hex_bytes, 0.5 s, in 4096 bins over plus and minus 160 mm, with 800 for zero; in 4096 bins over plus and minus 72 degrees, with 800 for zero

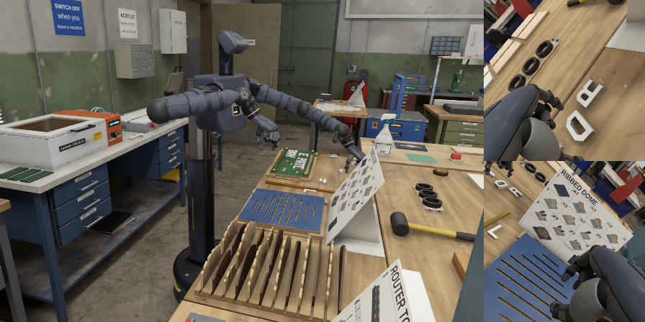R 111 382 1297, 0 100 0, 98 0 -21, 19, tips 15 23 125, 15 71 125, 6 44 74, -10 40 66, -21 39 59. L 578 589 1578, 0 100 -1, -76 1 65, 51, tips 15 -2 124, 15 -92 125, 6 -44 74, -10 -40 66, -21 -39 60. Base. Camera 653, 1 32 95, 100 -2 0

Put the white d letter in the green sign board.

800800800800800800CB98008008008008008008008008008008008008008008008047408C28047FD6BF771800800800800800800800800800800800800800800800800800800
